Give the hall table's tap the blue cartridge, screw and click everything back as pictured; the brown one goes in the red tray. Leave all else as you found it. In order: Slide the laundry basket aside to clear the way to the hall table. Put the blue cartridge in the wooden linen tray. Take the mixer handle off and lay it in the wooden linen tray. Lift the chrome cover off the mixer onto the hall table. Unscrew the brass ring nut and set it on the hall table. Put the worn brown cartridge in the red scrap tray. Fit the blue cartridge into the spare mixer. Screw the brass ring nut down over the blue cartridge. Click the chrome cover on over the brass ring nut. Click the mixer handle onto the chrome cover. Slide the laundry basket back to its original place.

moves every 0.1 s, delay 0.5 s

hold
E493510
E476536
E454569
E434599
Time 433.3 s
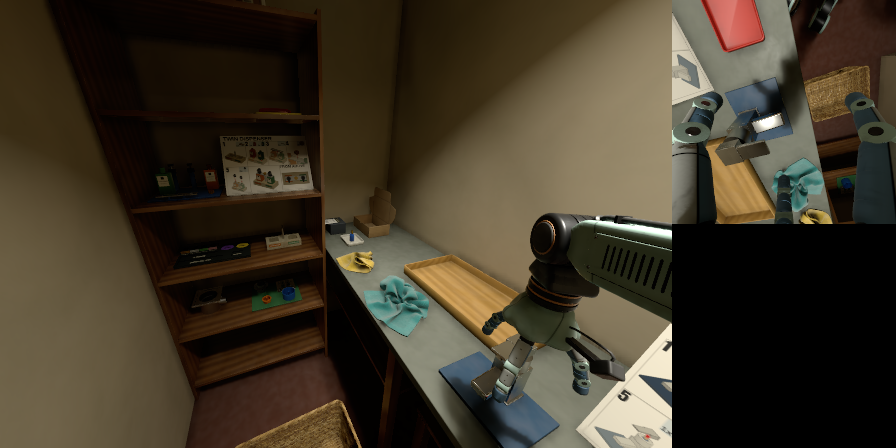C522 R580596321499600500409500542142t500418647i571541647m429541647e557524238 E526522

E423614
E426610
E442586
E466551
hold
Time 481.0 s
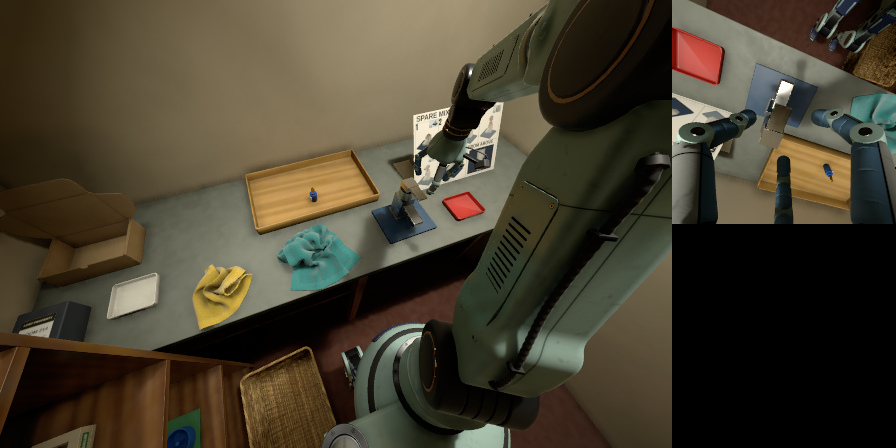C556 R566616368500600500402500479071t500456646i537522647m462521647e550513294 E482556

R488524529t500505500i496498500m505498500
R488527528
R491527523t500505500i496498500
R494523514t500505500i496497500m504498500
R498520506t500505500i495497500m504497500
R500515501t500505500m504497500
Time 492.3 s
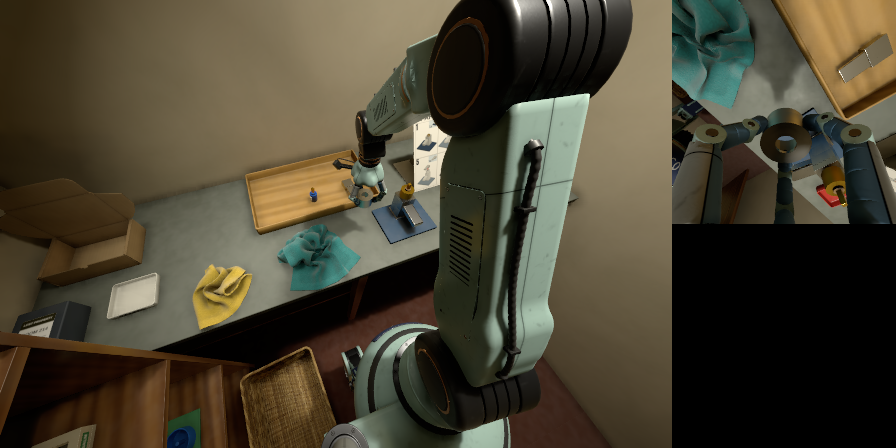C556 R518641370501600500571500570047t500471646i528516646m472517646e534522307 E482556

R500520500t500508498i489493497m511493497
R500513500t500499500i501500500m499500500
R500506500t500497500i502502500m498501500
Rt500496500i504502500m496502500
Rt500491500i507504500m493504500
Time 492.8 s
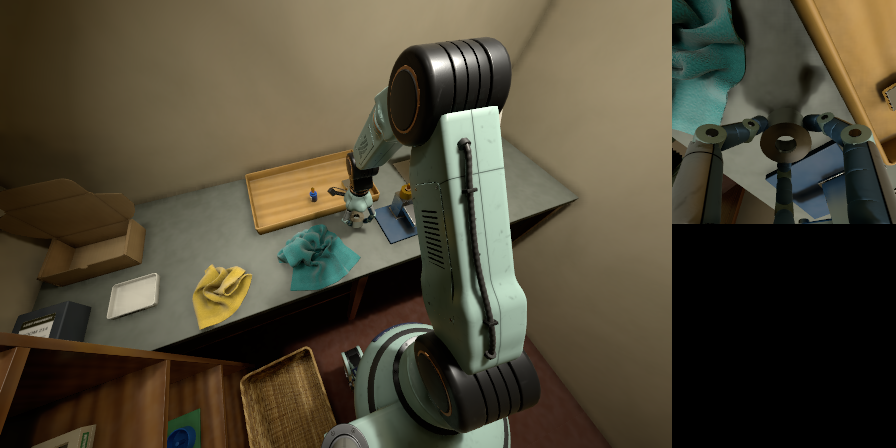C556 R515668369501600499571500570047t500471646i527516646m472517646e528534320 E482556

Ri506503500m494503500
Ri503502500m497501500
R500495500i501500500
R500482500500502500500
R501467500500508500500t500504500i496498500m504498500
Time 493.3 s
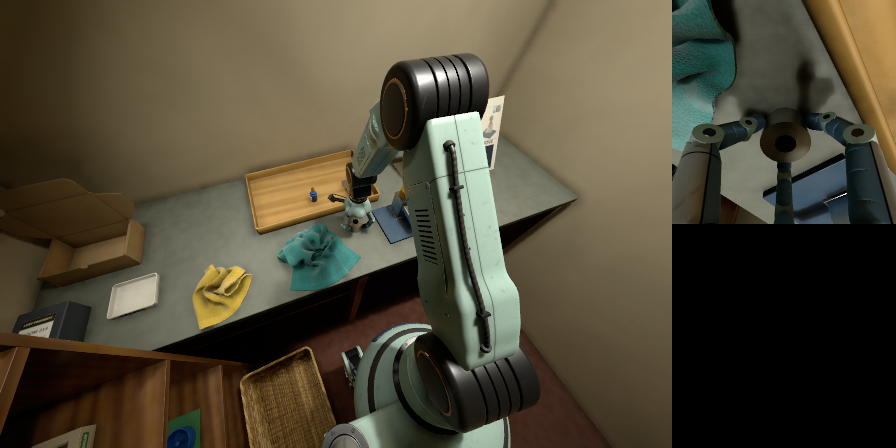C556 R515674369500600500571500570054t500467646i530518646m469518646e527538324 E482556

R502455500500519500500t500507499i492495499m508495499
R504449501500529500500t500502500i498499500m502499500
R507446503500537500500t500508498i490494497m510494497
R512447505500542500500t500500501i501501501m499501501
R519450508500545500500t500499501i502501501
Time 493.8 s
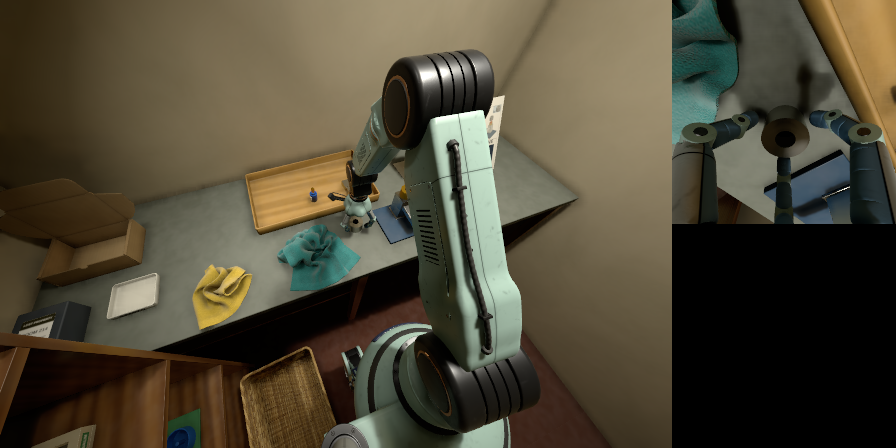C556 R515671369500600500572500569066t500459646i536520646m464520646e528536322 E482556

R527456511500548500500
R536465514500550500500
R544477516500550500500
R549490518499548500500
R551499519499547500500
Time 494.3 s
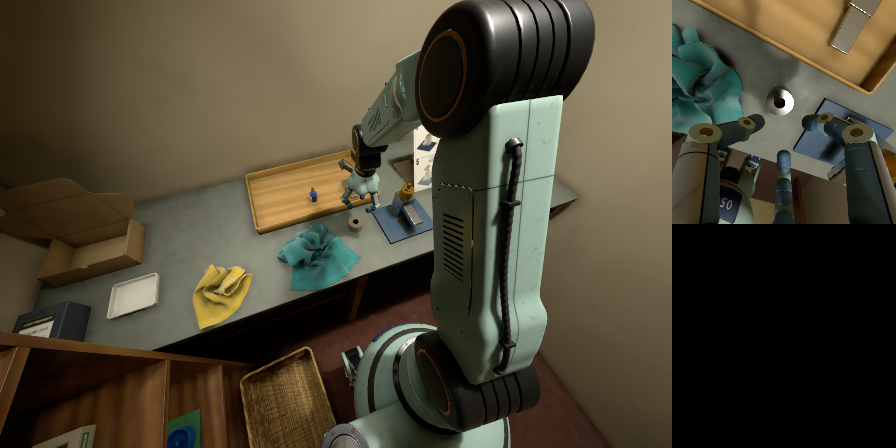C556 R518643370500600500598500520048t500467646i527516645m472516645e533522308 E482556

R550505519500544500500
R544509516501539499500
R532514512500534499500
R519515507500525499500
R508509503501512499500
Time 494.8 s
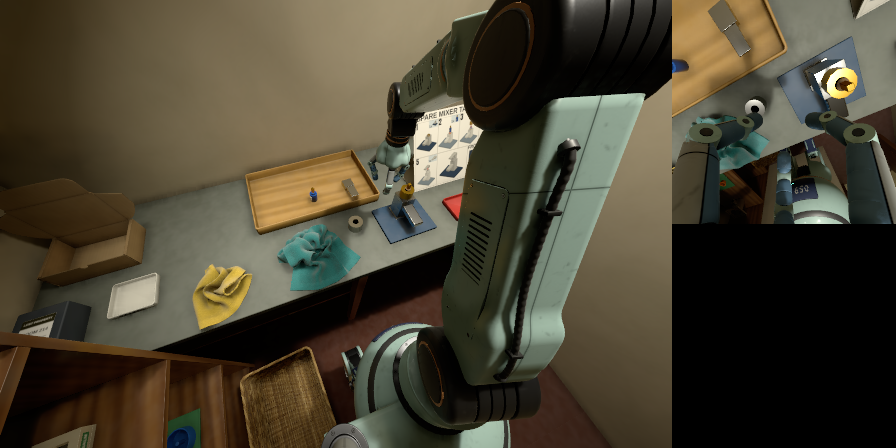C556 R539627378500600500575500434056t500464647i531518647m468518647e542519305 E482556

hold
R500500499500500500500
hold
hold
R499512500
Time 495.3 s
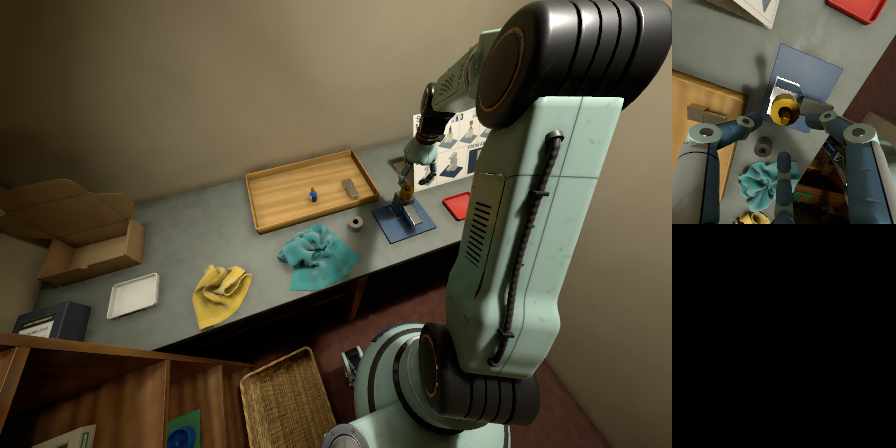C556 R558633386500600499516499401056t500464647i531518647m468518647e550525312 E482556

R499524500t500505500i496498500m505497500
R500528501
R500525501t500505500i496498500m505497500
R500519500t500505500i496497500m505497500
R500513499t500505500i496497500m505497500
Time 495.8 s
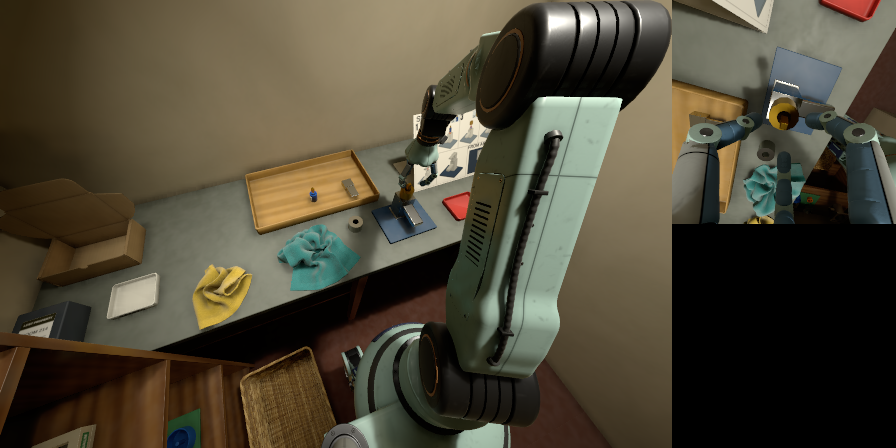C556 R559633386500600500514500401056t500464647i531518647m468518647e550525313 E482556

R500506500t500501500i499500500m502499500
Rt500507498i492496497m508496497
Rt500513495i484492493m516491493
Rt500517493i478488490m521488489
hold
